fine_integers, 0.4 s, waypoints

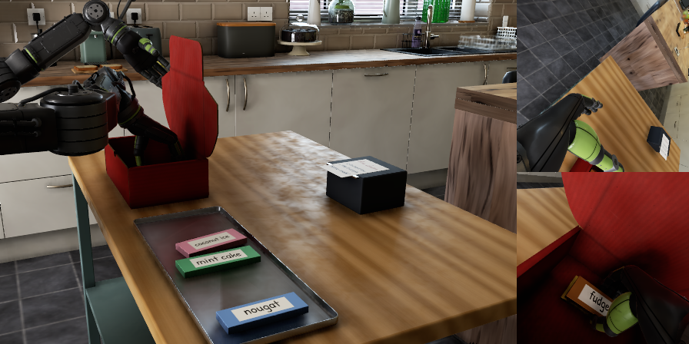R 565 90 28, 0 1 -100, 100 -1 0, 41, tips 15 17 125, 21 74 125, 4 73 125, -12 73 121, -28 71 109. L 665 324 226, 32 -89 -32, -63 -45 63, 96, tips 15 12 123, 21 -106 124, 4 -106 125, -13 -107 122, -28 -104 102. Base. Camera 247 -1030 403, 43 85 -31, 90 -45 1
56477,8959,2750,-22325,-22062,-75,4101,1514,1727,12458,2124,7360,12469,417,7296,12487,-1249,7276,12126,-2772,7069,10889,66530,32398,22554,19206,-4963,7939,9600,1503,1198,12309,2111,-10566,12424,397,-10619,12530,-1256,-10690,12154,-2815,-10438,10222,0,0,0

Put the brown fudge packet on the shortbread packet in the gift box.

56469,8952,2531,-22285,-22022,50,4023,1511,1613,12461,2125,7460,12473,415,7390,12482,-1250,7375,12126,-2756,7123,10887,66579,32405,22503,19217,-4966,7931,9600,1502,1196,12309,2112,-10564,12424,397,-10617,12530,-1256,-10692,12153,-2815,-10436,10223,-8,-16,2
